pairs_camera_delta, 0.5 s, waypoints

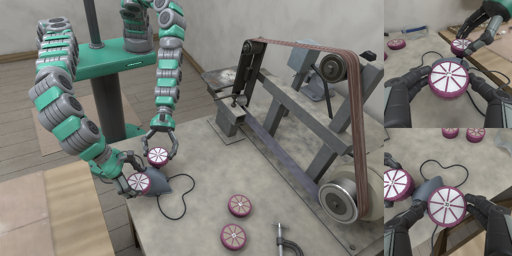R -175 172 832, 51 62 60, 0 69 -72, 71, tips 0 -47 146, 12 39 146, -12 42 147. L -119 93 930, -9 94 -33, -100 -10 0, 68, tips 0 45 145, 12 -39 145, -12 -41 146. Camera 1610, 8 -71 -70

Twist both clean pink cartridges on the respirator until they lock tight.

R: position x=-1 y=+3 z=+6 rotation rx=-1.0 ry=+15.6 rz=+15.9 grip=-15 thumb thumb_x=+0 thumb_y=+15 thumb_z=-1 index index_x=+0 index_y=-11 index_z=+0 middle middle_x=+0 middle_y=-12 middle_z=+0 | L: position x=-25 y=-1 z=+6 rotation rx=+0.3 ry=-0.3 rz=+0.6 grip=-16 thumb thumb_x=+0 thumb_y=-32 thumb_z=-7 index index_x=+0 index_y=+26 index_z=-5 middle middle_x=+0 middle_y=+29 middle_z=-5
